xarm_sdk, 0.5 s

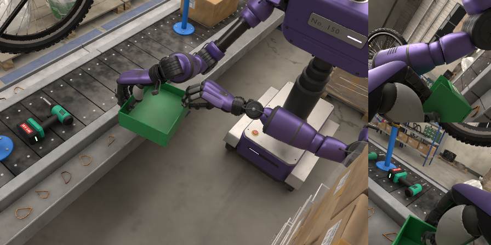R 889 -612 639, 22 -8 -97, 22 -97 13, 0, tips 26 66 217, 36 92 218, 7 92 218, -22 92 213, -48 94 191. L 647 -405 638, 31 -64 -71, -2 74 -67, 10, tips 27 -57 217, 37 -97 219, 7 -90 218, -22 -93 213, -48 -93 191. Camera 1574 162 1779, -54 -34 -77, -63 77 10
right.set_servo_cartesian([888.6, -611.7, 639.5, 172.3, -11.2, 14.6])
right.set_gripper_position(0)
right.move_thumb(25.7, 66.2, 216.9)
right.move_index(36.1, 91.8, 218.0)
right.move_middle(7.0, 92.3, 217.8)
right.move_ring(-21.8, 91.7, 213.1)
right.move_little(-48.5, 93.6, 191.1)
left.set_servo_cartesian([647.1, -405.3, 637.6, -136.4, 12.7, -167.0])
left.set_gripper_position(53)
left.move_thumb(26.7, -56.9, 216.9)
left.move_index(37.0, -96.7, 218.7)
left.move_middle(7.3, -90.4, 217.9)
left.move_ring(-21.8, -93.5, 212.6)
left.move_little(-48.3, -93.3, 191.1)

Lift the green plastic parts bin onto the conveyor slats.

right.set_servo_cartesian([821.9, -720.6, 644.2, 171.9, -11.1, 9.7])
right.move_thumb(29.1, 89.6, 208.7)
right.move_index(35.5, 82.9, 214.5)
right.move_middle(7.2, 89.4, 216.5)
right.move_ring(-21.9, 88.3, 211.4)
right.move_little(-49.5, 93.6, 191.1)
left.set_servo_cartesian([594.0, -496.9, 646.0, -134.2, 13.6, -170.4])
left.set_gripper_position(3)
left.move_thumb(26.8, -79.9, 210.0)
left.move_index(35.4, -85.7, 215.3)
left.move_middle(7.0, -86.3, 215.8)
left.move_ring(-21.2, -88.8, 210.4)
left.move_little(-48.3, -94.0, 191.1)
